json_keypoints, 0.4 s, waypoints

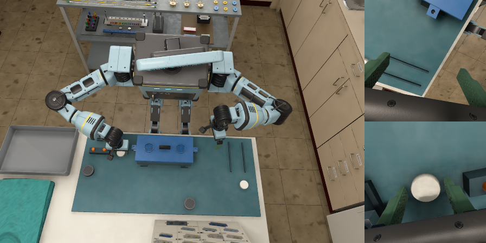R 372 -264 30, 1 0 -100, 1 -100 0, 59. L 347 226 228, 0 0 -100, -98 -19 0, 110. Base. Camera 892 14 1358, -48 4 -88, -2 100 5
{"right": {"points": [371.8, -264.2, 150.1, 372.1, -224.4, 30.1, 372.8, -303.9, 30.1]}, "left": {"points": [347.3, 226.0, 347.7, 283.9, 213.4, 227.7, 411.0, 238.5, 227.8]}, "base": [0.0, 0.0, 0.000]}

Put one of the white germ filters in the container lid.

{"right": {"points": [371.7, -264.2, 150.3, 372.2, -232.0, 30.3, 372.8, -296.3, 30.3]}, "left": {"points": [347.0, 226.2, 347.5, 283.5, 213.6, 227.5, 410.7, 238.6, 227.6]}}
